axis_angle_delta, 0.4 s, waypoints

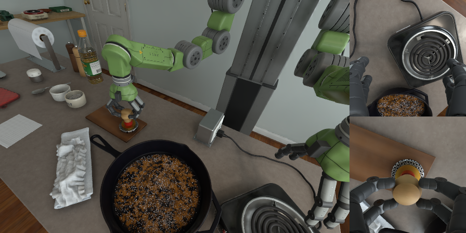R 539 -347 80, 2 -1 -100, -37 93 -2, 33, tips 20 -25 129, 18 24 128, -18 21 129, -18 -24 130. L 567 217 190, 0 0 -100, 89 46 0, 126, tips 18 74 147, 18 -74 147, -18 -74 147, -18 74 147. Base. Camera 871 49 523, -66 -36 -67, -52 85 6

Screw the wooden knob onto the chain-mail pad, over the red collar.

right position: -0.3 -0.2 -1.8; rotation: 0.02 0.01 -1.00 50.2; gripper: 1.8; thumb: -0.1 1.8 -0.8; index: 0.0 -2.8 -1.5; middle: 0.0 -2.6 -1.6; ring: 0.0 2.8 -1.7
left position: 0.1 -0.2 0.0; rotation: 0.91 0.42 0.01 0.4
base: 0.0 0.0 0.0
